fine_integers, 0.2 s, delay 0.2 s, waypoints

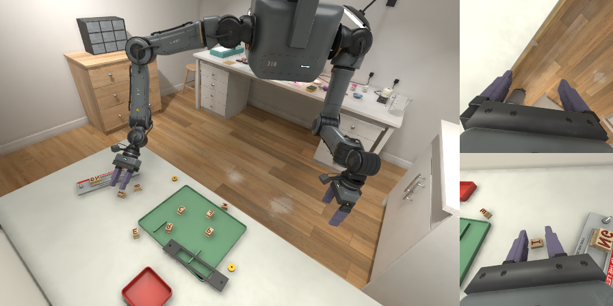R 330 -665 863, 74 -28 -61, -35 -94 0, 36. L 520 125 977, 8 -12 -99, -98 19 -10, 94. Base. Camera 973 -304 1580, -77 10 -63, 5 99 10
32992,-66453,86315,26409,-4689,13022,3619,52002,12463,97709,19719,-24161,2182,9400,0,0,0

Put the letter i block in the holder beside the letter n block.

33329,-65810,85715,26626,-4209,13130,3619,51978,12458,97697,19716,-24157,2180,9400,-22,-64,-7
